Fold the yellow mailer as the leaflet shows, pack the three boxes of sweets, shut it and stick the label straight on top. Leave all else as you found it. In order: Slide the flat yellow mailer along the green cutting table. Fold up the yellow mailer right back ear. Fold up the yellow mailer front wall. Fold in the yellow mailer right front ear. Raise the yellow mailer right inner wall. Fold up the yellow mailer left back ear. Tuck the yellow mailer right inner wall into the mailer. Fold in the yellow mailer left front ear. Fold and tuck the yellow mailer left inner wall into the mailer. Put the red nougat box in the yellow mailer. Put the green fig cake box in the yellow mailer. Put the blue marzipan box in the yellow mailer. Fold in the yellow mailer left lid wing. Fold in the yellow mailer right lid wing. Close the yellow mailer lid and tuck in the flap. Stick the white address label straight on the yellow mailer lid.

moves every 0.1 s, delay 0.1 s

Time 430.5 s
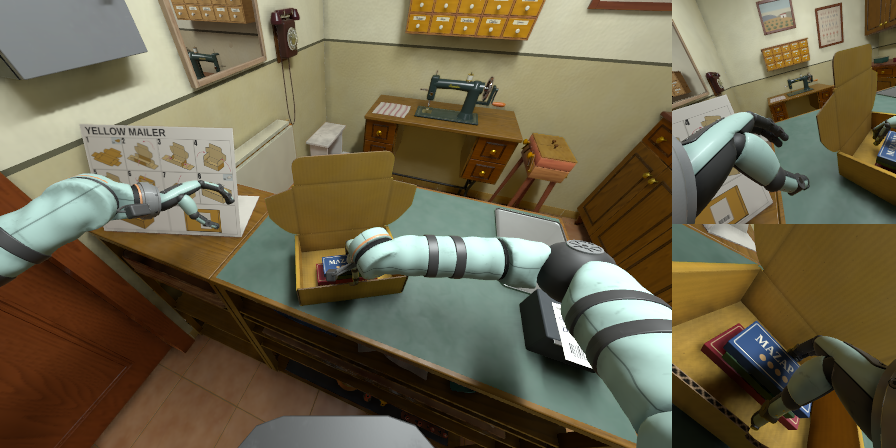C546 R512632333501600500486500599081t513492604i518586605m503586605e588580294 L441593342561579506479523405052t512493605i518429605m504428605e373572253 E500540

R501508499i500503499 L510512512493489487500
R501511499 L510512512493489487500
R501512499i500504499 L510513512493489487500
R501509499 L510514512493489487500
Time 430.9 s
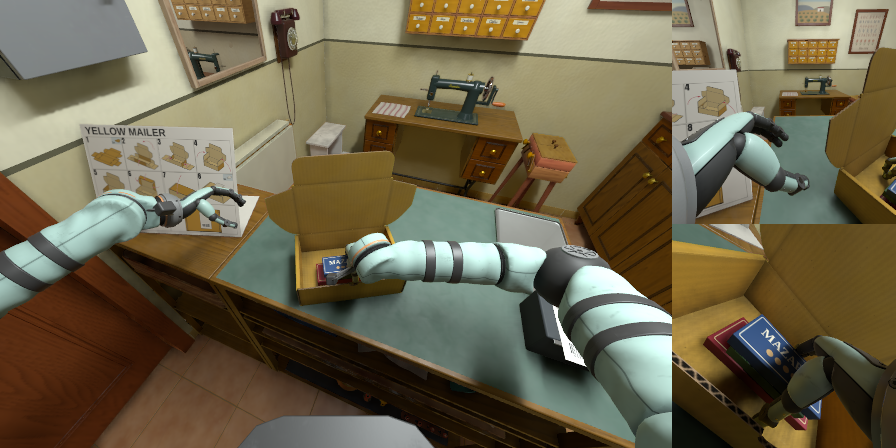C546 R512636333501600500486500599081t512491604i518586605m503589605e588582294 L445599348575566509500514401052t512493605i518429605m504428605e376578256 E500540

R501509498 L512514513493489488500
R501509499m501500501 L517516518494491490500
L522517522496494493500
Rt501499500i500499500 L528515520498497496500
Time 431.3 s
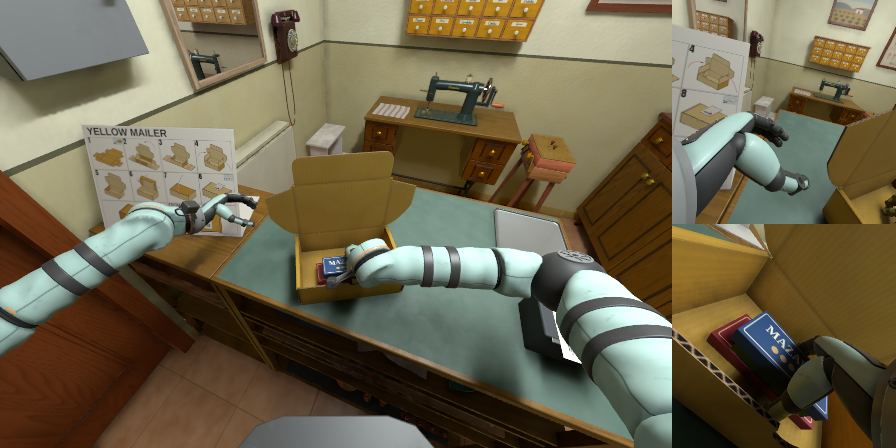C546 R512637334501600502486498599081t512491603i518589604m502590604e588584294 L451606355584552515517502401052t512493605i518429605m504428605e382587262 E500540

Rm502499502 L531512515
L525507508
Rt501501500 L517502502
Rt501501500 L509500500
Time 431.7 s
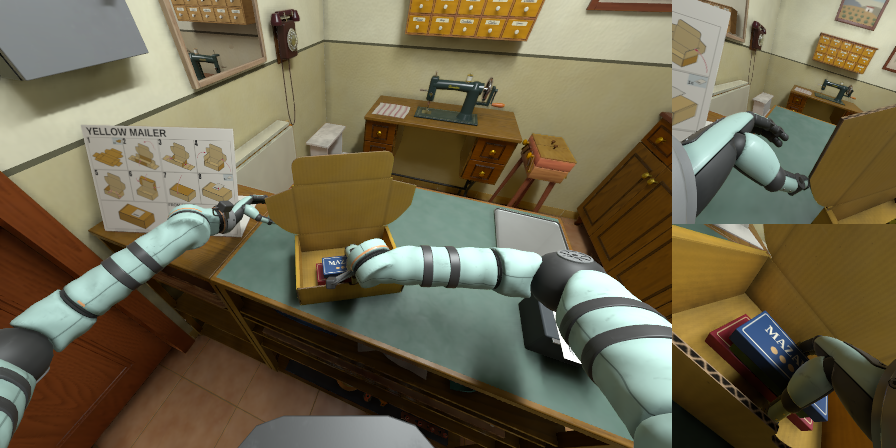C546 R511637334501600503487497599081t512489603i518588604m503588604e587584294 L463612362585549516519499402052t512493605i518429605m504428605e391595269 E500540

Rm502500502
Lt501500500
Rm502500503
Rt502502501
hold
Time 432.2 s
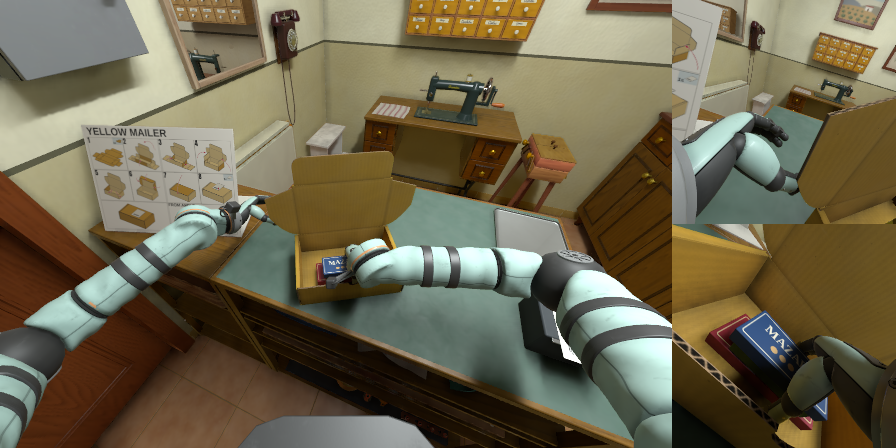C546 R512637334501600503487497599081t513489603i518588604m503589605e587584294 L465612362585550517519500402052t512493605i518429605m504428605e392596270 E500540

L500499502
Rt501501500 L500499503
hold
hold
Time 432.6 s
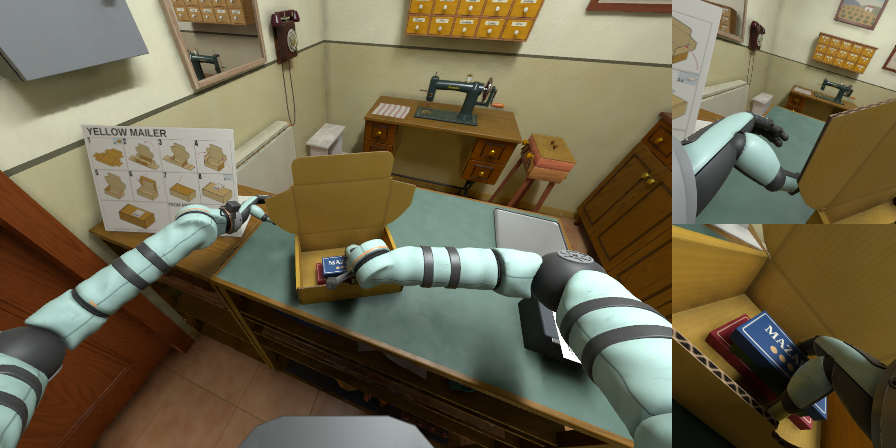C546 R512637334501600504487497599081t513490603i518588604m503589606e587584294 L465612362585549517519500402052t513493605i518429605m504428605e393596270 E500540

Rt501502500
hold
Rt501503500
Rt501504500
Rt502505501m502500501
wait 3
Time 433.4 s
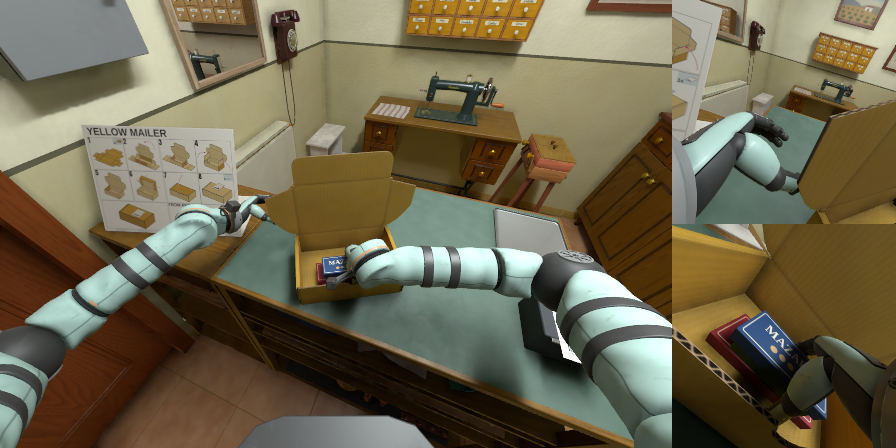C546 R512637334501600503487497599081t513491603i518588604m503589605e587584294 L465612362585550517519500402052t513493605i518429605m504428605e393596270 E500540

Rt501505501
hold
Rm502499501
hold
hold
hold
hold
hold
Rm502498502
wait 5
Rm502498502
hold
hold
hold
hold
Rt500504501
hold
hold
Rm502498502
hold
hold
L501500496
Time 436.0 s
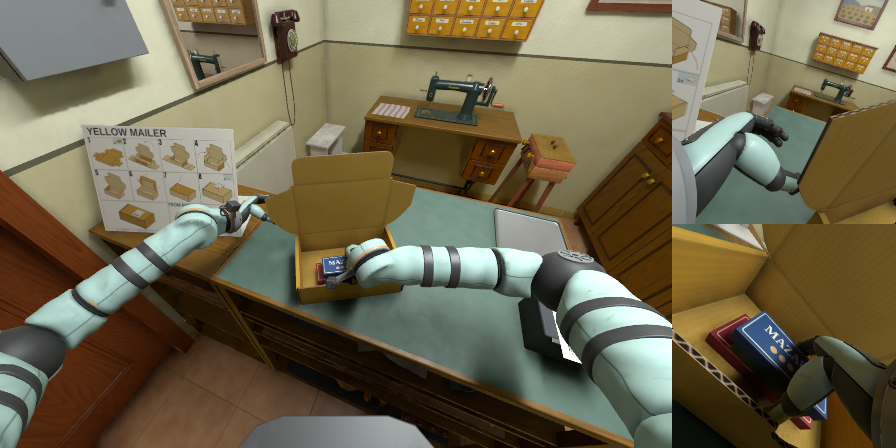C546 R512637334501600503487497599081t513491603i518588604m503589605e587584294 L465612362585550517519500402052t513493605i518429605m504428605e393596270 E500540

L502500489500499501500
L504501482500501501500
Rm502498501 L508501478500503500500
L513500478500504500500t499502500
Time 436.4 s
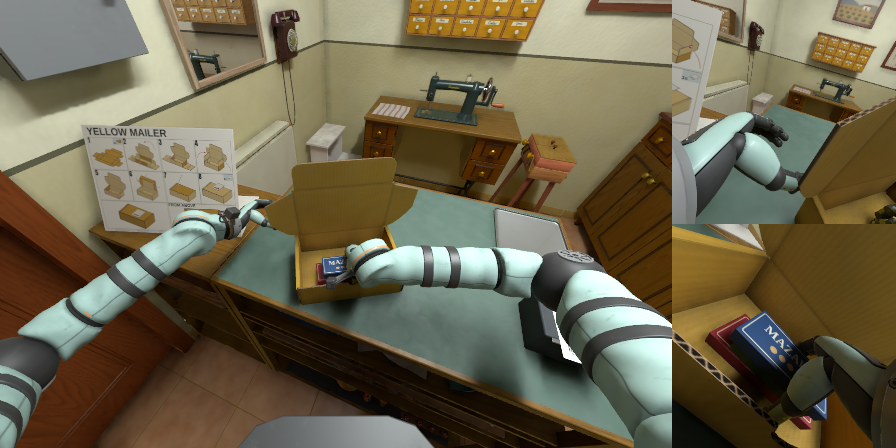C546 R512637334501600503487497599081t513491603i518588604m503589605e587584294 L466612356585550516519500402051t513491605i518429605m504428605e391597267 E500540

L518496481500504500500
L522490487500504499500t500507500
L524486493500505500500t502508500m500501500
L523485498499504500500t504508500
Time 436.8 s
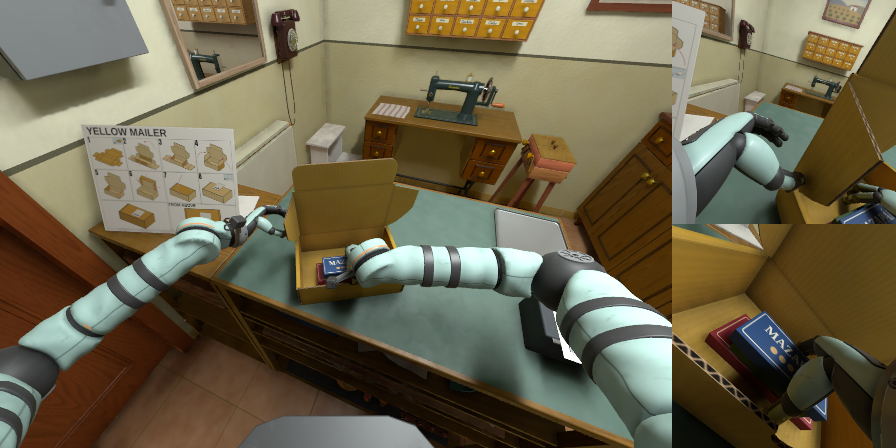C546 R512637334501600503487498599081t513491603i518588604m503589605e588584294 L474610349586550512513501401048t509489604i518429605m504428605e392599265 E500540

L519487501t504501500i500503500m500503500
Rm502498502 L513491502t503496500m500501500
L508494502t503486499i500508500m500503499
L506495501499501500500t503476497i500514499m500506499
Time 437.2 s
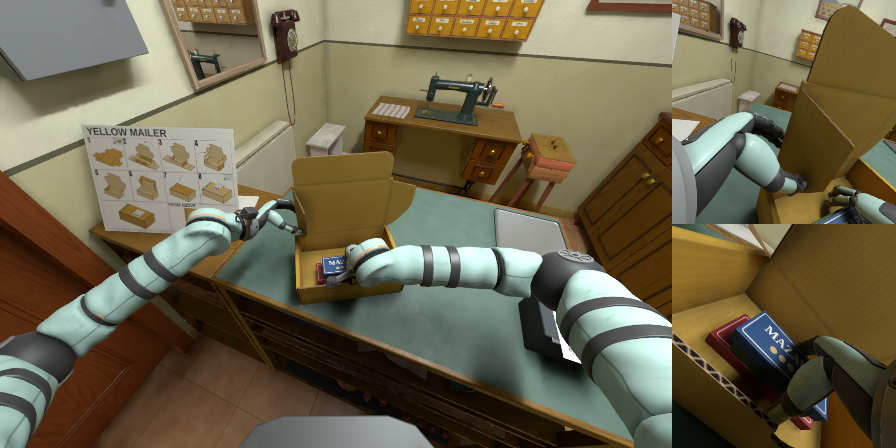C546 R512637334501600502487498599081t513491603i518588604m503589605e587584294 L480606349586550509510500401049t510492604i518431605m504430605e395599269 E500540

L505497501t504473495i499516498m500509499
L505498502499500500500t504472492i499519496m500511498
L505497501t503484495i500513497m500507499
Rm503498503 L505497501t501489497i500514496m500508499
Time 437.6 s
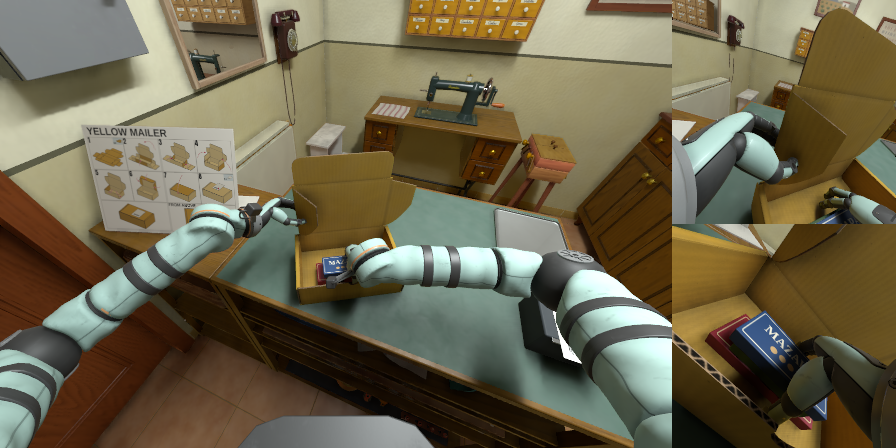C546 R512637334501600503487498599081t513491603i518588604m503589605e588584294 L482605349586551507510498400014t513468601i517444604m504440604e396598271 E500540

L505496501500501499500t500496500
L504497502500502499500i500509498
L503498502500502500500t502494499m500503500
L502498502500502500500t503494498i500505499
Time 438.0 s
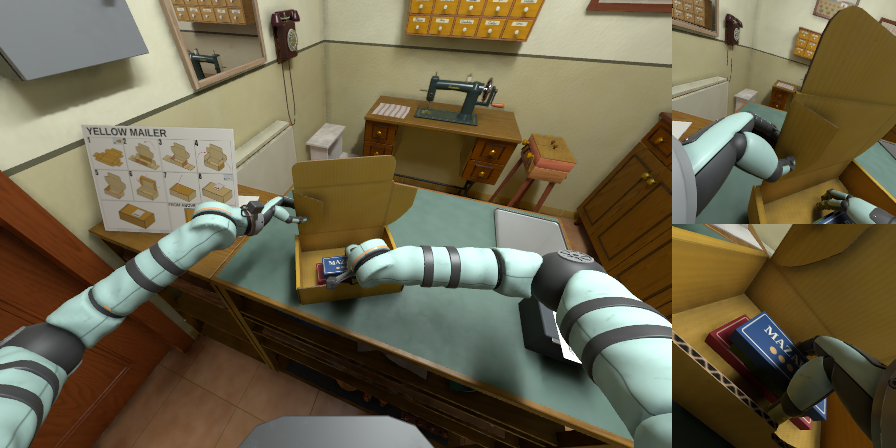C546 R512637334501600503487497599081t513492603i518588604m503588606e588584294 L483604350586550506508498400006t511467602i517450603m504446603e397598272 E500540

Rm503498501 L502499503500503499500t503491497i500507498m500503500
Rt501504501 L502499503500503499500t503487494i500511496m500504499
L502499503501503500500t504484493i500512496m500505499
Rm503499501 L502499503501503500500t504480490i500515494m500506498
